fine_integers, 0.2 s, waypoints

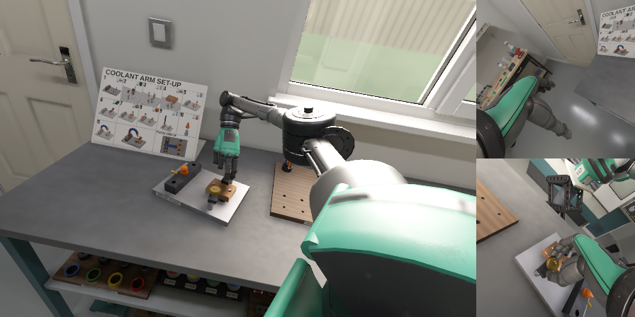R 445 -534 84, 0 0 -100, -62 78 0, 33, tips 15 23 125, 24 71 126, 7 71 125, -10 40 66, -21 39 60. L 555 -38 488, 0 0 -100, -100 0 0, 96, tips 15 12 123, 21 -106 124, 4 -106 125, -13 -107 122, -28 -104 102. Base. Head -53 26. Camera 135 -74 487, 45 -72 -53, -79 -60 14
44541,-53434,8384,10356,-29635,16,3338,1506,2257,12476,2361,7109,12569,666,7080,12533,-1015,4009,6620,-2140,3882,5977,55546,-3839,48846,22211,-22201,7,9600,1509,1199,12309,2107,-10568,12423,399,-10622,12529,-1253,-10688,12155,-2813,-10439,10221,0,0,0,-9318,4597

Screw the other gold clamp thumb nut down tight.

44438,-53432,8391,10321,-29621,35,1916,1514,3095,12477,2362,6258,12574,665,6396,12535,-1020,4000,6620,-2062,3902,5927,55588,-3788,48758,22219,-22212,-11,9600,1509,1200,12309,2107,-10568,12423,399,-10622,12529,-1253,-10688,12155,-2813,-10439,10221,3,-1,2,-9311,4593
